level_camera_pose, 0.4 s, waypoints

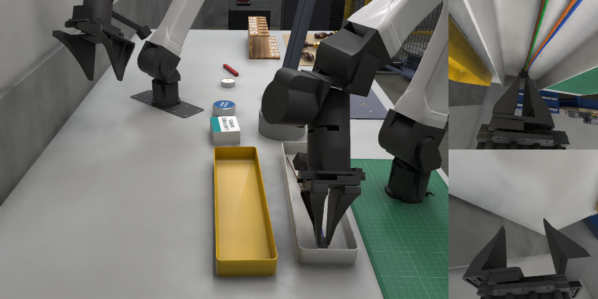R -241 319 944, -10 86 -50, 88 -15 -45, 75. L 140 420 545, -2 82 -57, 100 0 -3, 11. Camera 439, 0 46 89, 100 0 0
R440580486490586450588485455075 L535605386498582443600500497011

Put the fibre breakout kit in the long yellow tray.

L536602387497582442600501497006
